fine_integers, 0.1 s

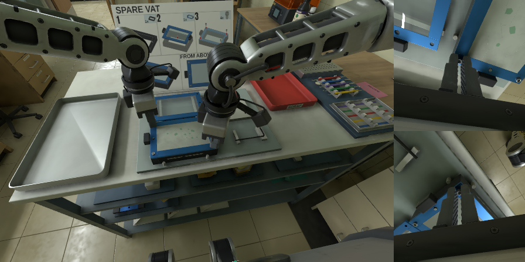R 356 -102 64, 0 0 -100, -90 44 0, 7. L 458 62 64, 0 0 -100, -99 -14 0, 7. Base. Head -10 50. Camera 116 -13 412, 63 -11 -77, -17 -99 0
35551,-10204,6428,-16537,26678,43,708,45769,6200,6376,23755,-20536,-11,672,0,0,0,-1683,8785

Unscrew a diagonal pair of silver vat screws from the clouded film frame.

35531,-10177,6415,-16786,26523,46,14,45785,6199,6375,23919,-20349,-6,0,3,5,2,-1681,8784
